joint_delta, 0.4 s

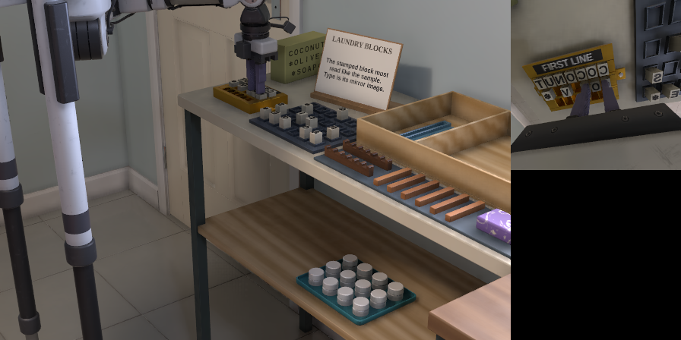R joints -59 87 87 114 92 94 130, 693 18 47, 0 0 -100, -7 -100 0, 22. Torso joints 634. Base. Camera -502 -1459 690, 57 71 -41, 77 -63 -2

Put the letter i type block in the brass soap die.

R500506491500491505500508 B500500500
